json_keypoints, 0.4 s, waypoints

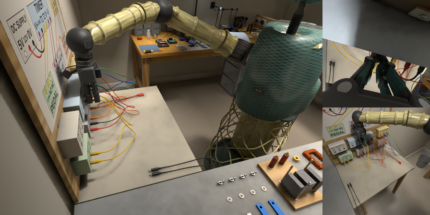R 925 -398 231, 0 0 -100, -45 -89 0, 10. Base. Camera 1171 255 676, -56 -57 -61, -73 69 3
{"arm": {"points": [925.3, -397.0, 350.6, 932.3, -383.9, 230.6, 918.6, -411.1, 230.7]}, "base": [0.0, 0.0, 0.000]}

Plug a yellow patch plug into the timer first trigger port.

{"arm": {"points": [935.7, -402.3, 349.5, 940.9, -393.9, 229.5, 931.7, -411.7, 229.5]}, "base": [0.1, 0.1, 0.000]}
